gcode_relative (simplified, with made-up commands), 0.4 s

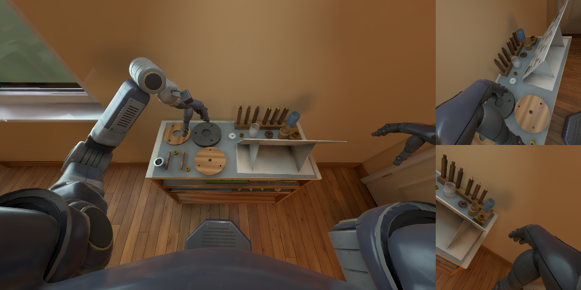R 393 -571 340, 0 0 -100, 100 0 0, 96, tips 15 -12 123, 21 106 124, 4 106 125, -13 107 122, -28 104 102. L 464 97 342, -24 -4 -97, -78 61 17, 96, tips 15 12 123, 21 -106 124, 4 -106 125, -13 -107 122, -28 -104 102. Base. Head 2 57. Camera 104 2 763, 55 2 -84, 3 -100 0

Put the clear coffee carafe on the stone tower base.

T1 G91 G1 X-0.4 Y-1.1 Z-0.4
T2 G91 G1 X-0.4 Y-1.1 Z0.3
M100 (base) 49.0 -104.0 -5.3
